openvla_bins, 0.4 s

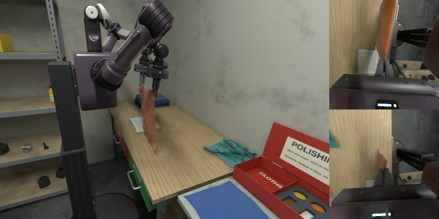R -52 -99 924, -16 95 28, -88 -1 -47, 4. L -146 -167 1100, -15 95 27, -88 0 -48, 4. Base. Camera 1441, 3 -94 -34

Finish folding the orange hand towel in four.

132 130 131 128 128 128 0 132 131 131 129 128 128 0 128 128 128
